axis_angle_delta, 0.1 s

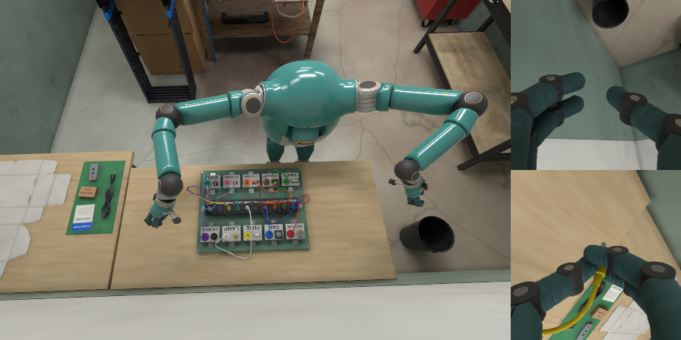R 515 -595 1048, 31 -45 -84, 64 -56 53, 0, tips 0 -7 143, 12 -2 143, -12 14 147. L 448 421 1018, 19 61 -77, -87 46 15, 18, tips 0 18 145, 12 -17 146, -12 -18 147. Base. Camera 690 -234 1951, -38 1 -93, 3 100 -1

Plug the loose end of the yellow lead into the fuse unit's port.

right position: 0.0 3.0 2.2; rotation: -0.06 0.34 0.94 18.2; gripper: 0.0; thumb: 0.0 1.7 -0.9; index: 0.0 -0.9 -0.5; middle: 0.0 -2.2 -1.0
left position: 0.0 0.0 0.0; gripper: 1.9; thumb: 0.0 0.0 0.0; index: 0.0 0.0 0.0; middle: 0.0 0.0 0.0
base: 0.0 0.0 0.0
